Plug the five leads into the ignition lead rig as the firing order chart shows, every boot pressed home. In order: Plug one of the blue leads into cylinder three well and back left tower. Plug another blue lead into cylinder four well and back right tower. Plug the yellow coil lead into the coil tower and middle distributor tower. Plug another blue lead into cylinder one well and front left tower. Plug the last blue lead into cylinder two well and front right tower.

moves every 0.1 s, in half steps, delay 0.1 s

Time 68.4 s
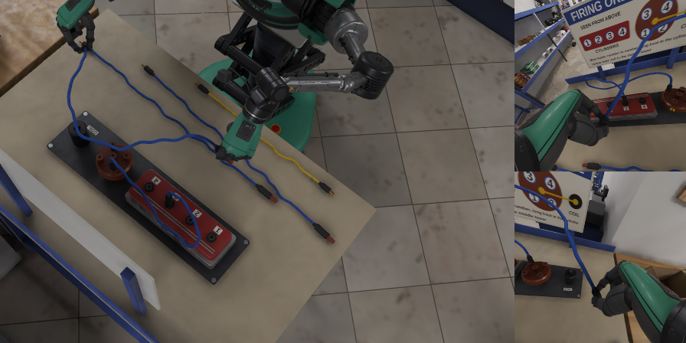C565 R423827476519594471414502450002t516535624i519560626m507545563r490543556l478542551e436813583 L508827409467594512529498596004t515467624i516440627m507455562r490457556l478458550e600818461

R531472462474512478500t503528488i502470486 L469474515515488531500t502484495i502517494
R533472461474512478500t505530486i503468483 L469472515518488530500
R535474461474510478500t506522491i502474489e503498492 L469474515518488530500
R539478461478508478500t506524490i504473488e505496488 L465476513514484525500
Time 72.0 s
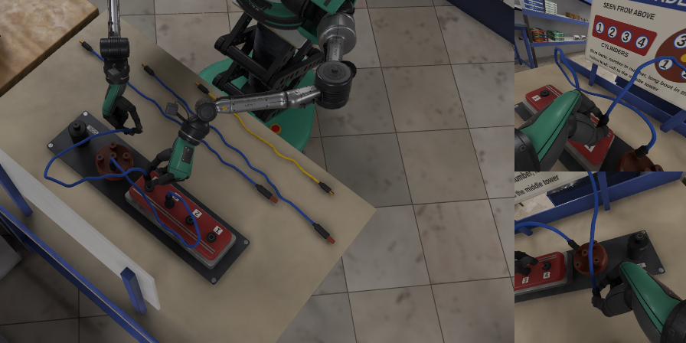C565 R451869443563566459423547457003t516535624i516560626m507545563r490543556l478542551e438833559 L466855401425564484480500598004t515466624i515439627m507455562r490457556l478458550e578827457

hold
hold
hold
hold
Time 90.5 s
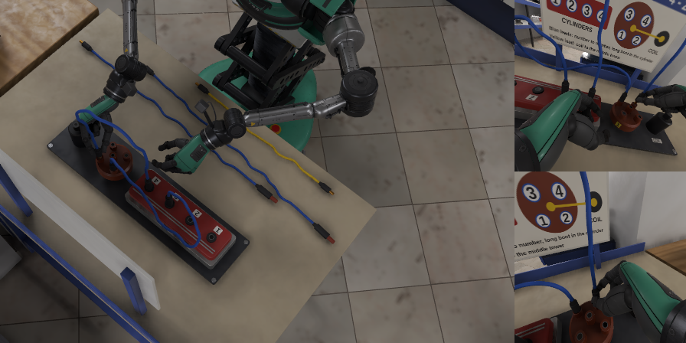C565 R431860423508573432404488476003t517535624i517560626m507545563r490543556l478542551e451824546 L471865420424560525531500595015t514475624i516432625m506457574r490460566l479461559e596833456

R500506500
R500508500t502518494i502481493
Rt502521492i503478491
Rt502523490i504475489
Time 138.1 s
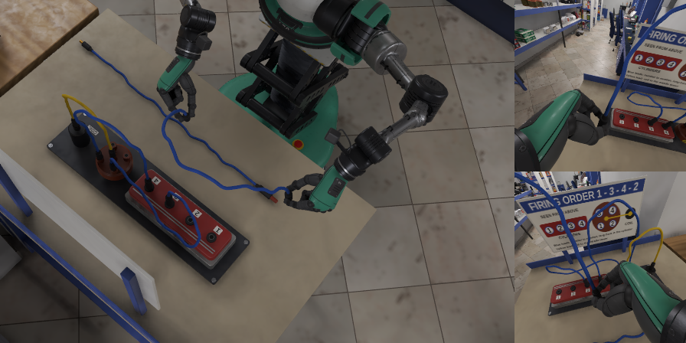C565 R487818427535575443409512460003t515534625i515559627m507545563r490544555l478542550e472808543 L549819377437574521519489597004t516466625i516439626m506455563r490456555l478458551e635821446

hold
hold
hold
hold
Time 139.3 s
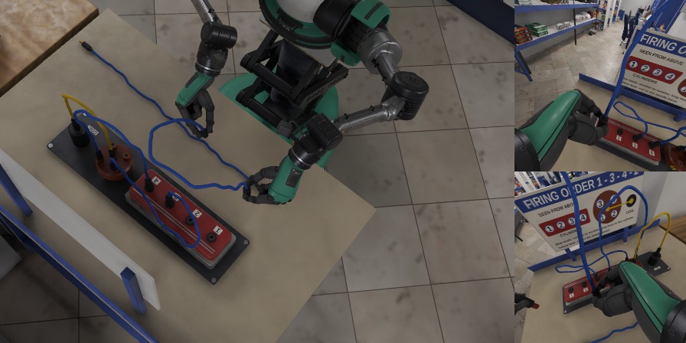C565 R498819416536572441407525474002t514535624i516559627m507545563r490544555l478542550e485808529 L522818378432572512502486599004t514466624i515439626m506455563r490456555l478458551e617815445

R501566486509504491500t504528489i505469486 L465542485504496498500t502485495i503517494
R497578490509500491500t504529487i506468485 L476550480504498498500
R497584490509500493500t504522492i505475490 L480554478504500496500
R495582492509500493500t503516495i503481493 L480554476504500496500
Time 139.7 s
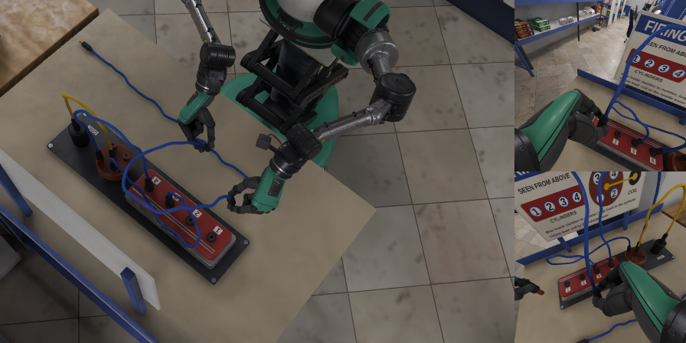C565 R498836413540573445408533477002t514535624i515559627m507545562r490544555l478542550e484814526 L516829374433573513500482598004t515466624i516439626m506455563r490456555l478458551e611817443

R495582494511500493500 L480554478504500496500
R495580492509500493500e495532488 L482554480
R497578490509500493500e501528488 L481552482498500502500
R497572490506500495500 L483554487491498507500
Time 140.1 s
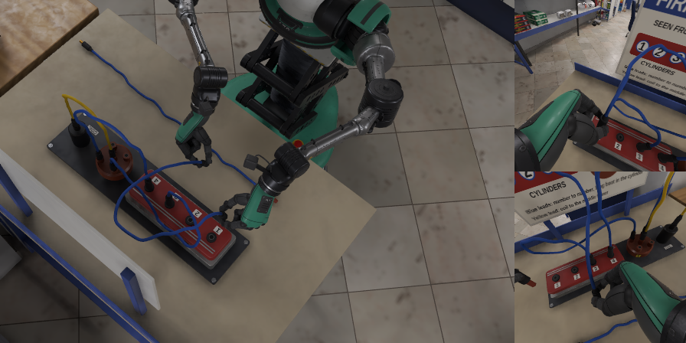C565 R497853411544575450410540480003t516534625i517559627m507545562r490544555l478542550e483821523 L512840370434574514500481598004t515466624i516439626m506455563r490456555l478458551e606822442

R497564488 L485554491485498513500
R499556486502500500500 L488552495478498518500
R501546486 L490546499478500518500e541518495
R501532490500500500500 L492536503483500515500t501481493i503519493
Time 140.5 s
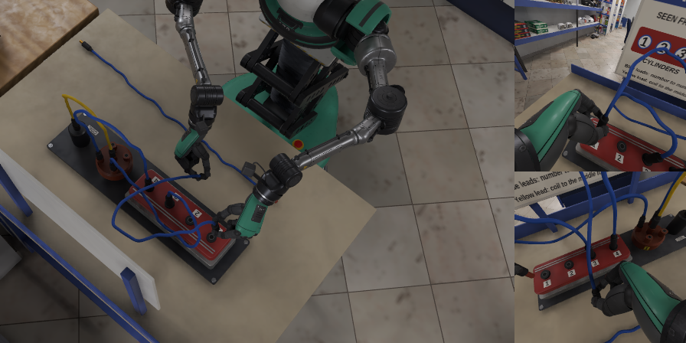C565 R497866408545575452411541480003t516534625i517559627m507545562r490544555l478542550e484827520 L508852368427568504501494600004t515466624i515439626m506455563r490456555l478458551e613827440

R498520496 L494522501489500511500t501484495i503516495
R498508498 L496508502494500505500
L500502502498500502500
Lt501485495i502517494
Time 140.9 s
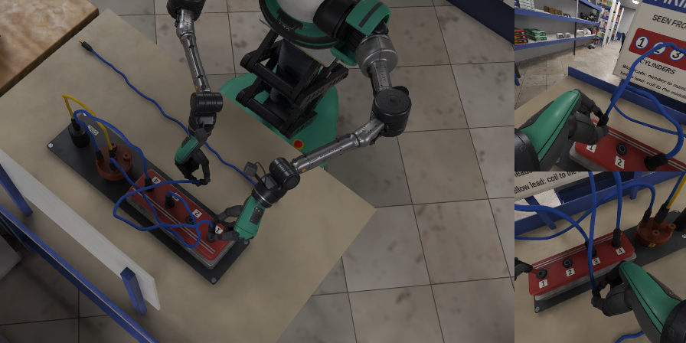C565 R497869407545575452411541480003t516534625i517559627m507545562r490544555l478542550e484829520 L507855368424565501501500600004t515465624i517438626m506455563r490456555l478458551e615828440

hold
hold
hold
hold
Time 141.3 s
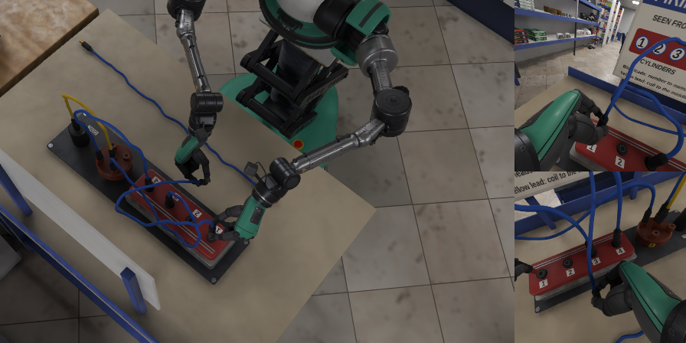C565 R497869407545575452411541480003t516534625i517559627m507545562r490544555l478542550e484829520 L507855368424565501501500600004t515465624i516438626m506455563r490456555l478458551e615828440

R502498500 L502498500
hold
hold
hold
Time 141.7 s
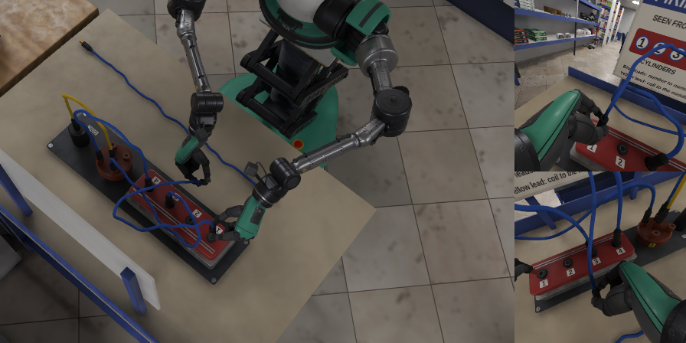C565 R497869407545575452411541480003t516534625i517559627m507545562r490544555l478542550e484829520 L508855368424565501501500600004t515465624i516438626m506455563r490456555l478458551e615828440

hold
hold
hold
hold
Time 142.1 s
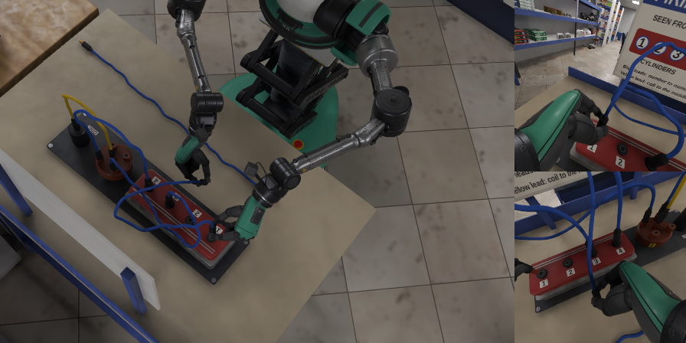C565 R497869407545575452411541480003t516534625i517559627m507545562r490544555l478542550e484829520 L508855368424565501501500600004t515465624i516438626m506455563r490456555l478458551e615828440

Rt502518494i501482493
hold
hold
hold
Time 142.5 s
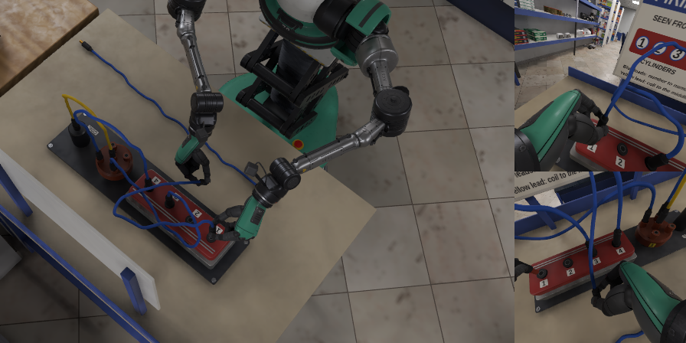C565 R497869407545575452411541480003t516534625i515559627m507545563r490544555l478542550e484829520 L508855368424565501501500600004t515465624i516438626m506455563r490456555l478458551e615828440

hold
hold
hold
hold
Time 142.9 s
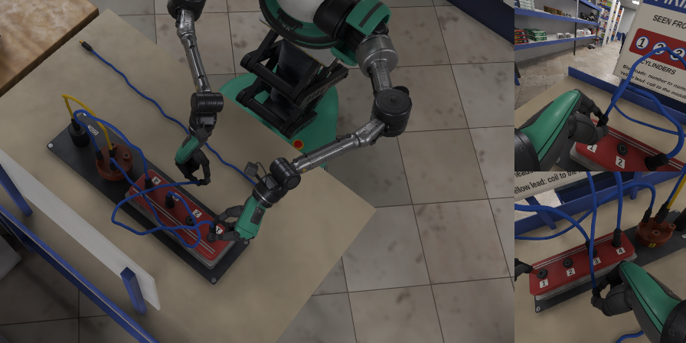C565 R497869407545575452411541480003t517534625i515559627m507545563r490544555l478542550e484829520 L508855368424565501501500600004t515465624i516438626m506455563r490456555l478458551e615828440

hold
hold
hold
hold
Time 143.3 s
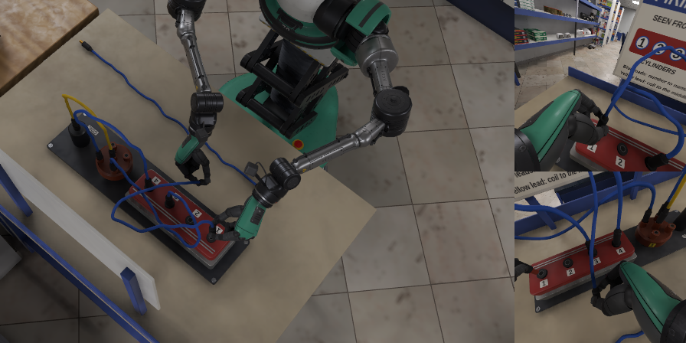C565 R497869407545575452411541480003t517534625i515559627m507545563r490544555l478542550e484829520 L508855368424565501501500600004t515465624i516438626m506455563r490456555l478458551e615828440

Rt499517494i503482494
hold
Lt502485495
hold
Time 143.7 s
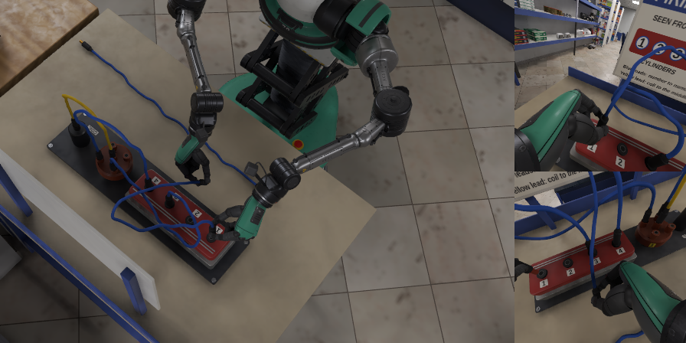C565 R497869407545575452411541480003t516535625i515560627m507545563r490544555l478542550e484829520 L508855368424565501501500600004t515465624i516438626m506455563r490456555l478458551e615828440

hold
hold
hold
hold
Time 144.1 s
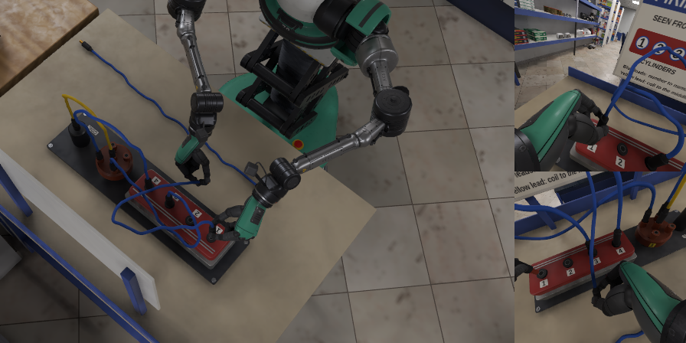C565 R497869407545575452411541480003t516535624i515560627m507545563r490544555l478542550e484829520 L508855368424565501501500600004t515466624i516438626m506455563r490456555l478458551e615828440

hold
hold
Ri503480493
hold
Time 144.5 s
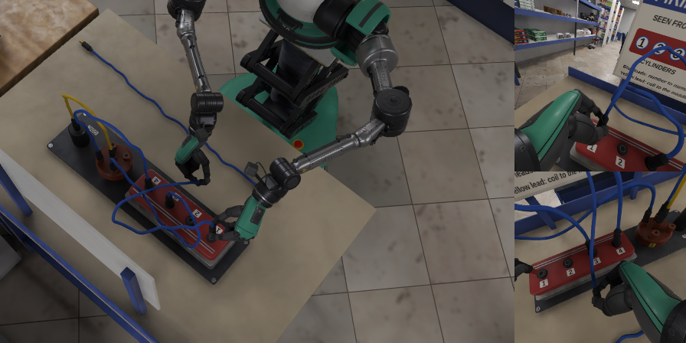C565 R497869407545575452411541480003t516535624i515560627m507545563r490544555l478542550e484829520 L508855368424565501501500600004t515466624i516438626m506455563r490456555l478458551e615828440

hold
hold
hold
hold
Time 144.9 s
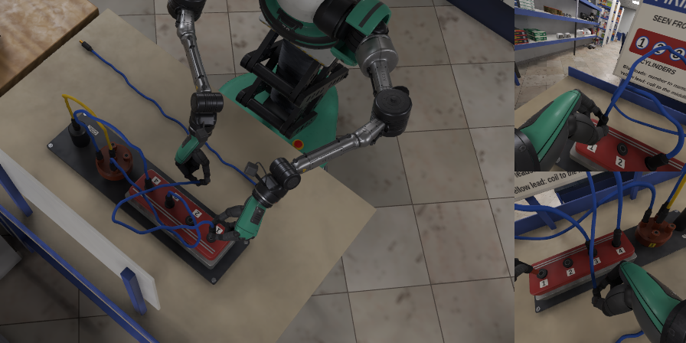C565 R497869407545575452411541480003t515535624i515560627m507545562r490544555l478542550e484829520 L508855368424565501501500600004t515466624i516438626m506455563r490456555l478458551e615828440

hold
hold
hold
hold
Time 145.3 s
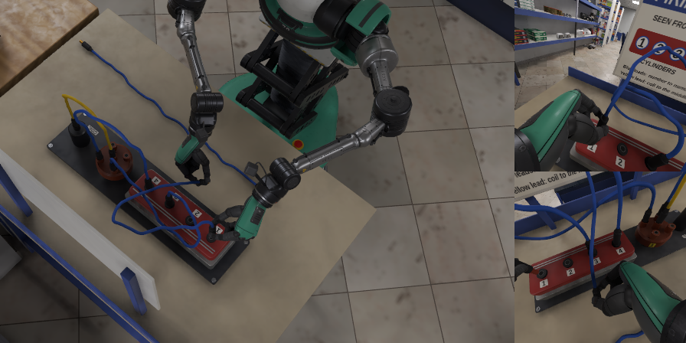C565 R497869407545575452411541480003t515535624i515560627m507545563r490544555l478542550e484829520 L508855368424565501501500600004t515466624i516438626m506455563r490456555l478458551e615828440

hold
hold
hold
hold
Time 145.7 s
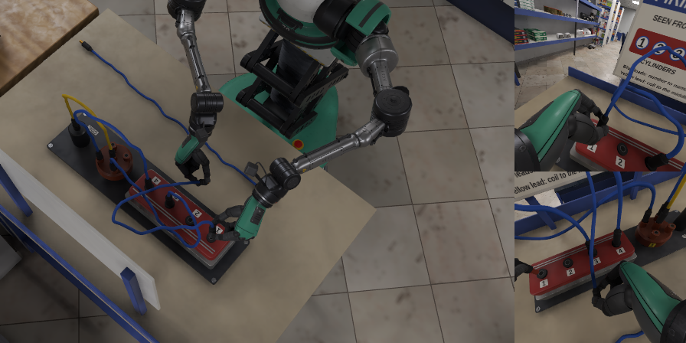C565 R497869407545575452411541480003t515535624i515560627m507545563r490544555l478542550e484829520 L508855368424565501501500600004t515466624i516438626m506455563r490456555l478458551e615828440

hold
hold
hold
hold
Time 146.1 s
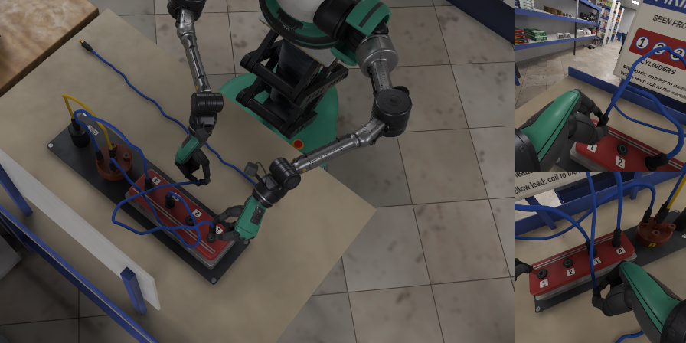C565 R497869407545575452411541480003t515535624i515560627m507545562r490544555l478542550e484829520 L508855368424565501501500600004t515466624i516438626m506455563r490456555l478458551e615828440

hold
Rt499516495
hold
hold
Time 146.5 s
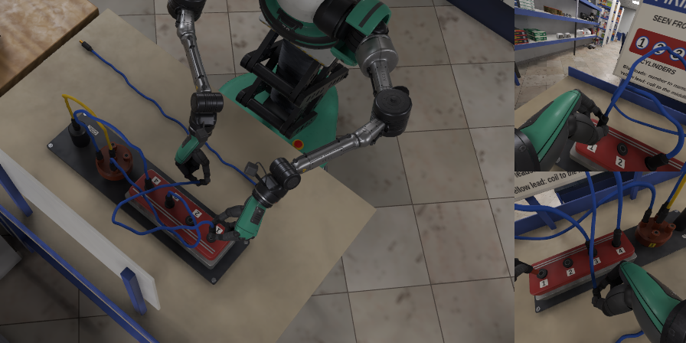C565 R497869407545575452411541480003t514535625i515560627m507545562r490544555l478542550e484829520 L508855368424565501501500600004t515466624i516438626m506455563r490456555l478458551e615828440

hold
hold
hold
Rt502517494
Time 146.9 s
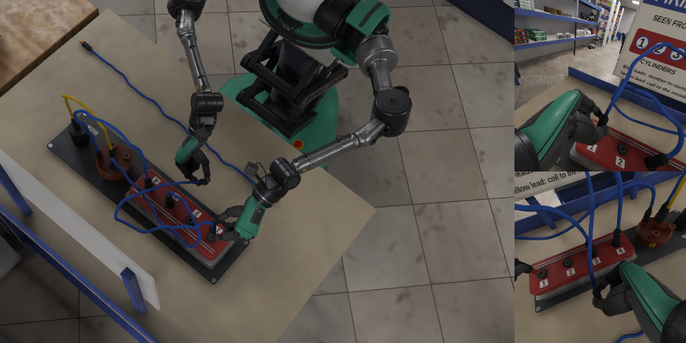C565 R497869407545575452411541480003t513534625i515560627m507545562r490544555l478542550e484829520 L508855368424565501501500600004t515466624i516438626m506455563r490456555l478458551e615828440

hold
hold
hold
hold
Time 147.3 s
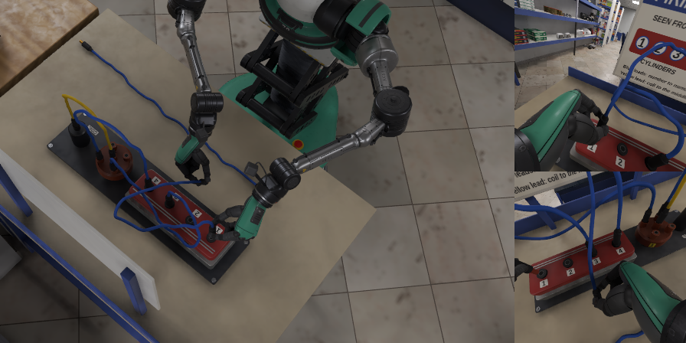C565 R497869407545575452411541480003t513535625i515560627m507545562r490544555l478542550e484829520 L508855368424565501501500600004t515466624i516438626m506455563r490456555l478458551e615828440

hold
hold
Rt503517494
hold
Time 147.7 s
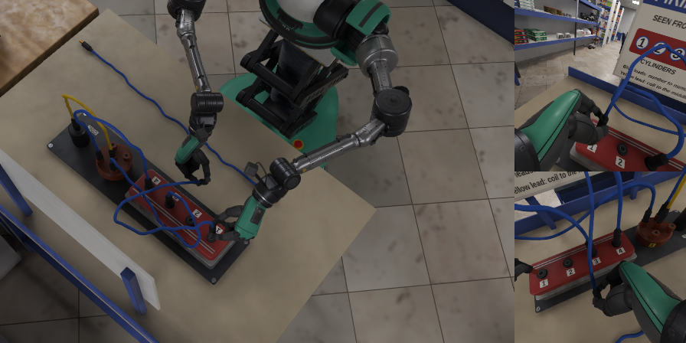C565 R497869407545575452411541480003t514535625i515560627m507545562r490544555l478542550e484829520 L508855368424565501501500600004t515466624i516438626m506455563r490456555l478458551e615828440

hold
hold
L500506500
L500512500
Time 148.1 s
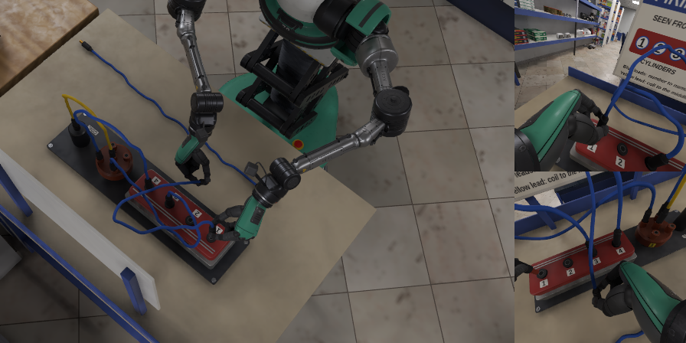C565 R497869407545575452411541480003t514535624i515560627m507545562r490544555l478542550e484829520 L508855368424565501501500600004t515466624i516438626m506455563r490456555l478458551e615829440

L500514500
L500510500
L500508500
L500508500
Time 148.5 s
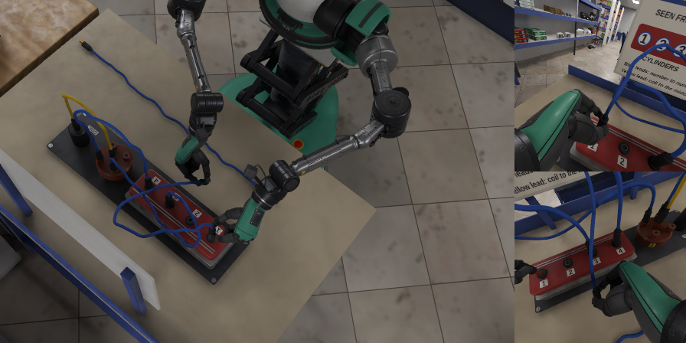C565 R497869407545575452411541480003t515535625i515560627m507545562r490544555l478542550e484829520 L507858368424565501501500600004t515466624i516438626m506455563r490456555l478458551e615830440

L500508500
L500506502
hold
hold
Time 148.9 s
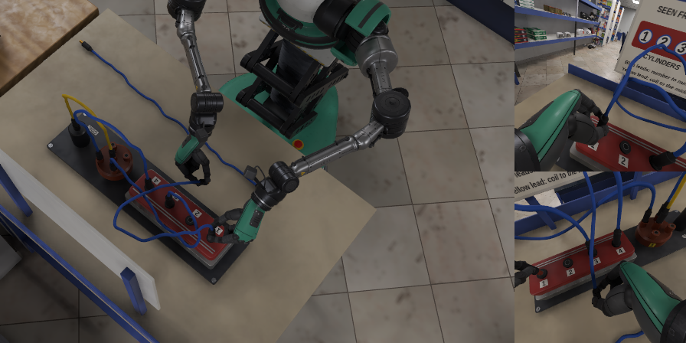C565 R497869407545575452411541480003t515535625i515560627m507545562r490544555l478542550e484829520 L507859368424565501501500600004t515466624i516438626m506455563r490456555l478458551e615830439

hold
hold
hold
hold
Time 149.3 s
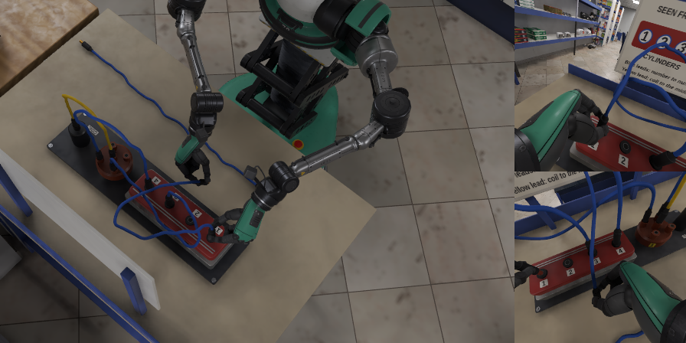C565 R497869407545575452411541480003t515535625i515560627m507545562r490544555l478542550e484829520 L507859368424565501501500600004t515466624i516438626m506455563r490456555l478458551e615830439

hold
hold
hold
hold
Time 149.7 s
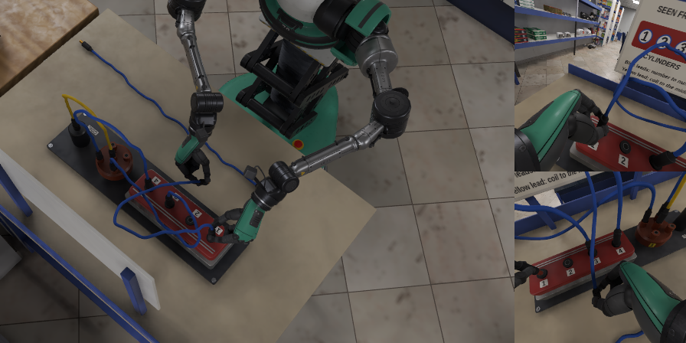C565 R497869407545575452411541480003t515535625i515560627m507545562r490544555l478542550e484829520 L507859368424565501501500600004t515466624i516438626m506455563r490456555l478458551e615830439

hold
hold
hold
hold
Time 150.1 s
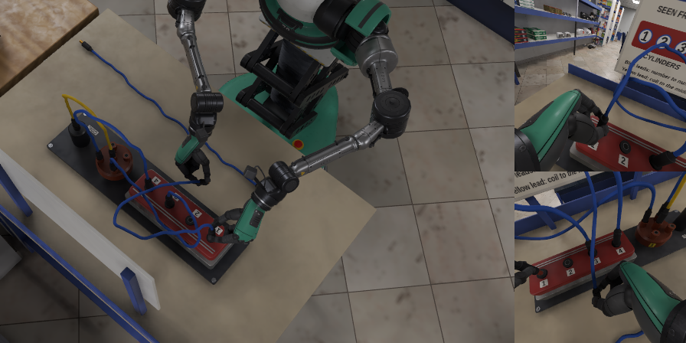C565 R497869407545575452411541480003t515535625i515560627m507545562r490544555l478542550e484829520 L507859368424565501501500600004t515466624i516438626m506455563r490456555l478458551e615830439

hold
hold
hold
hold
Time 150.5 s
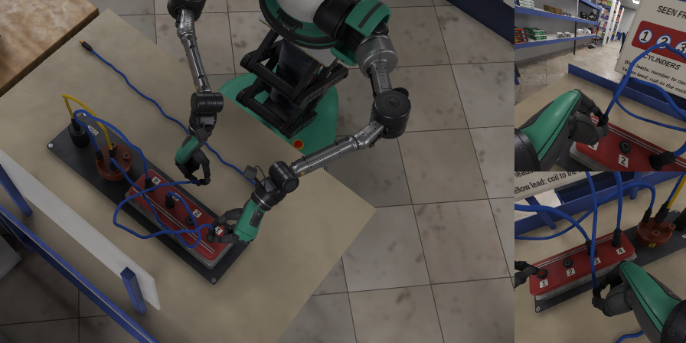C565 R497869407545575452411541480003t515535625i515560627m507545562r490544555l478542550e484829520 L507859368424565501501500600004t515466624i516438626m506455563r490456555l478458551e615830439

hold
hold
hold
hold
